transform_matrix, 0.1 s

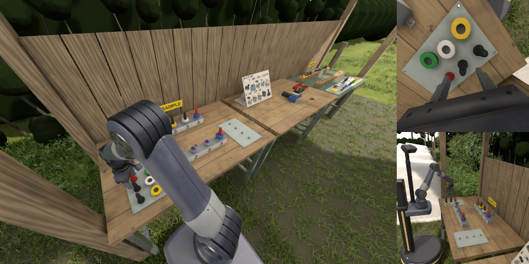R 469 206 957, 0 -1 -100, -90 44 0, 63. Base. Camera 11 109 1578, 62 -41 -67, -55 -84 0
matrix: -0.436 -0.900 -0.004 0.469 -0.900 0.436 -0.006 0.206 0.007 0.001 -1.000 0.957; gripper: 0.063
base: 0.000 0.000 0.000

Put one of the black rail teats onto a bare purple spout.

matrix: -0.435 -0.900 -0.004 0.469 -0.900 0.435 -0.006 0.206 0.007 0.001 -1.000 0.955; gripper: 0.032
